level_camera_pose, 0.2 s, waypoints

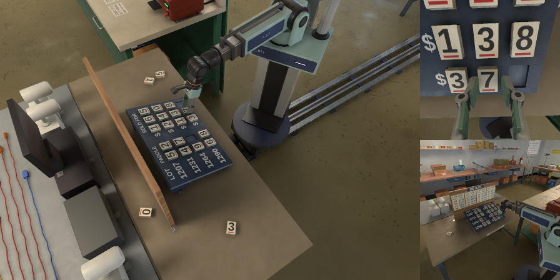R -114 1036 830, -26 95 -16, -53 0 85, 39. Base. Camera 1100, 0 85 53, 100 0 0
R472759458474595484447500585039 B500500500

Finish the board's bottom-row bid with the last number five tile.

R467755467476596485449501586046
